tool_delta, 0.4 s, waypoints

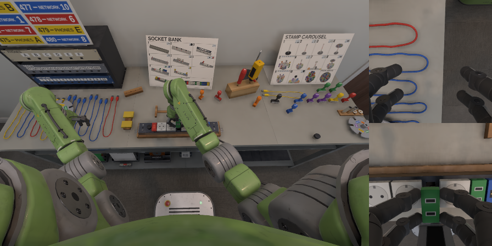R -33 700 396, 0 100 0, 100 0 2, 21, tips 19 -18 146, 18 19 147, -18 19 146, -18 -18 146. L -498 673 326, 0 100 0, -1 0 -100, 74, tips 18 45 146, 18 -45 147, -18 -45 147, -18 45 147. Base. Camera 797, 0 87 49, 100 0 0

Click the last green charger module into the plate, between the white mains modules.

R500502504500500500486t500503499i500496499m500496499r500504499 L501500499500500500499t500499500i500501500m500501500r500499500 B500501500
